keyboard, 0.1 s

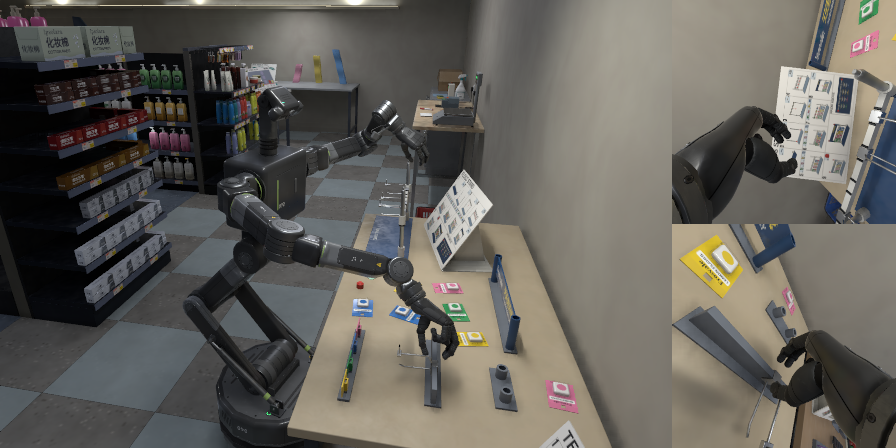R 258 755 930, -6 88 -46, 98 -4 -20, 33, tips 15 23 124, 24 70 125, 6 71 126, -10 40 66, -22 39 60. L 313 474 1705, 32 88 36, -74 0 67, 32, tips 15 -23 124, 24 -70 125, 6 -71 125, -10 -40 66, -21 -39 59. Base. Camera 827, 0 40 92, 100 -1 0

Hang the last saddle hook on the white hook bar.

R> f7 s4 x1 L> x1
